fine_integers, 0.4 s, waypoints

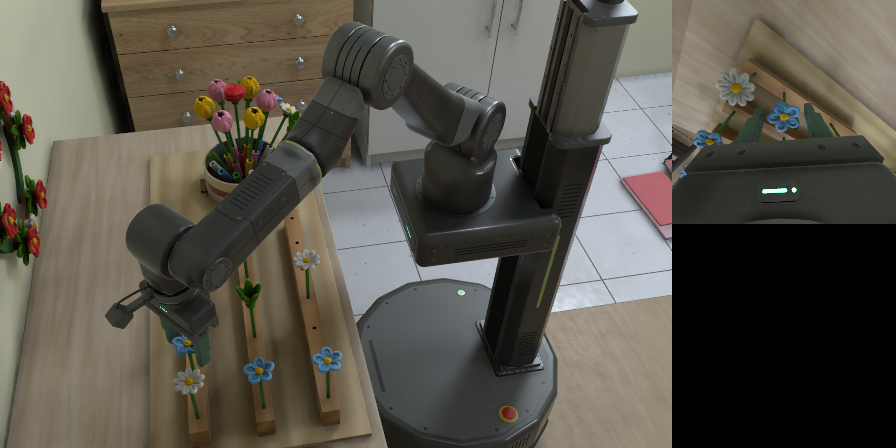R 609 403 141, 0 0 -100, 64 -77 0, 57. Base. Camera 505 1095 1030, -12 -71 -69, -98 17 0
60876,40337,14080,-29520,-10728,-43,5688,0,0,0

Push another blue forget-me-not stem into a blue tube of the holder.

60891,40324,14093,-29518,-10638,-89,3188,2,-5,-1
